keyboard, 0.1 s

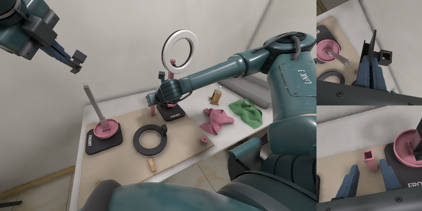R -19 328 421, -29 71 64, 91 0 41, 39. L -264 85 310, -10 77 63, 33 -57 75, 3. Base. Head -24 40. Camera 466, 0 64 77, 100 0 0

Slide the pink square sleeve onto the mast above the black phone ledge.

L> a3 f3 s8 k1 e6 j8 x3
